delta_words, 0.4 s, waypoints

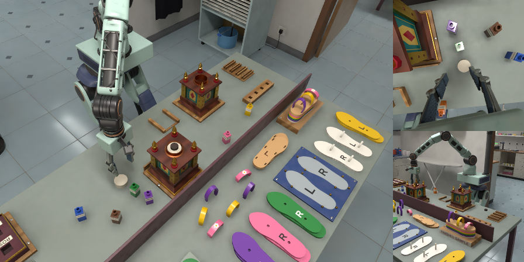R -211 863 592, 1 100 1, -57 1 -82, 64. Base. Camera 1746, 4 75 66, 100 -6 0

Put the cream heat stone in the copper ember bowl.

R left 15 down 37 near 19 tipnear 1 B500500500
